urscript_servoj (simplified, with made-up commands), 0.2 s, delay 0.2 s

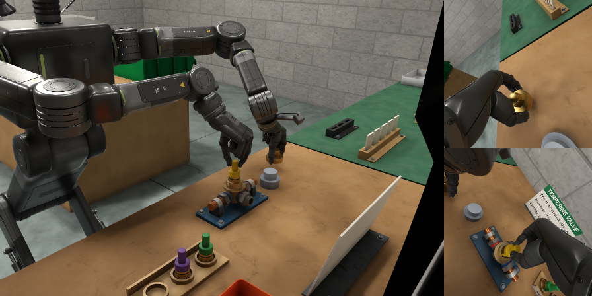R joints 85 -8 -87 73 53 -70 57, 491 204 135, -2 -1 -100, 87 49 -2, 4, tips 15 32 124, 16 58 125, 7 45 63, -10 43 56, -22 42 51. L joints 100 58 -123 93 69 -92 142, 439 469 47, 0 0 -100, 24 -97 0, 46, tips 15 -13 124, 24 -74 125, 7 -75 126, -10 -43 56, -22 -42 51. Torso joints 287. Base. Camera 1042 -486 563, -60 69 -40, 75 66 2
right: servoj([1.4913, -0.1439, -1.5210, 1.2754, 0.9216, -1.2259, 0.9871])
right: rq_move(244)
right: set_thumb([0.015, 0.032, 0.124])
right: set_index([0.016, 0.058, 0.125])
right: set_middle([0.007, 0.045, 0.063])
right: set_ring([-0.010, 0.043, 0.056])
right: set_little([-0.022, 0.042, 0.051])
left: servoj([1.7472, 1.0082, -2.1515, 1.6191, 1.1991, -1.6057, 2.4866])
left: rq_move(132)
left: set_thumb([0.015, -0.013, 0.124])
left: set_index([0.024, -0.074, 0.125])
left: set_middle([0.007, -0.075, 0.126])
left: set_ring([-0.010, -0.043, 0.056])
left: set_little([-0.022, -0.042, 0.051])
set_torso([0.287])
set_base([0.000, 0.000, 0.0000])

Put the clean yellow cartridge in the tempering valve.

right: servoj([1.4821, -0.1456, -1.5266, 1.2731, 0.9123, -1.2197, 0.9910])
right: rq_move(255)
right: set_thumb([0.020, 0.064, 0.109])
right: set_index([0.022, 0.028, 0.110])
right: set_ring([-0.010, 0.043, 0.057])
right: set_little([-0.021, 0.041, 0.051])
left: servoj([1.7484, 1.0089, -2.1510, 1.6200, 1.1995, -1.6070, 2.4861])
left: rq_move(172)
left: set_thumb([0.017, -0.041, 0.119])
left: set_index([0.022, -0.061, 0.123])
left: set_middle([0.006, -0.061, 0.121])
left: set_little([-0.021, -0.041, 0.051])
set_base([0.000, 0.000, 0.0001])
